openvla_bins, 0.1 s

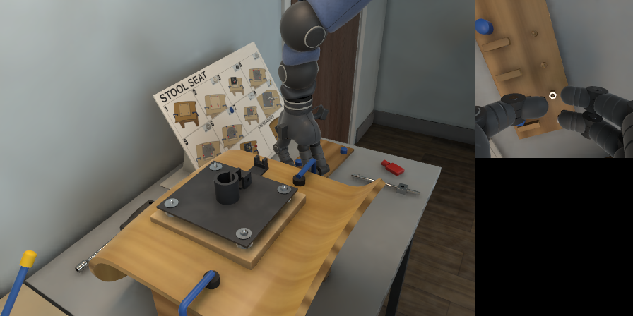R 143 45 960, 8 84 54, 53 42 -74, 12, tips 0 -18 159, 15 17 160, -15 16 160. Base. Camera 625, -7 -84 -54

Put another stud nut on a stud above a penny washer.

128 133 132 128 127 129 19 128 128 128 128 128 128 128 128 128 128 128 128
